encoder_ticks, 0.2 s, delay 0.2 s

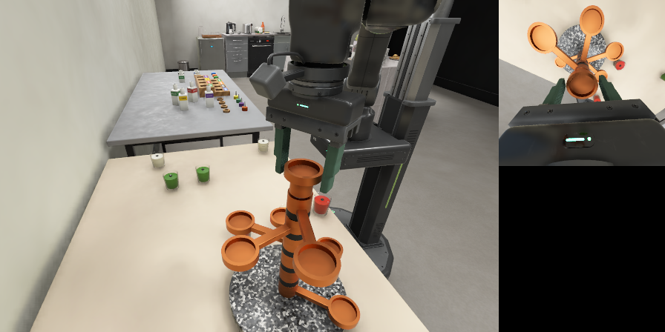R joints -57 57 29 0 94 -161, 492 551 305, 0 0 -100, 62 -78 0, 65. Torso joints 458. Camera 628 842 502, -16 -84 -51, -98 18 0
1397,2696,2379,2047,3118,214,65,458

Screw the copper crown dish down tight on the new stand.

1399,2693,2385,2051,3114,144,41,458
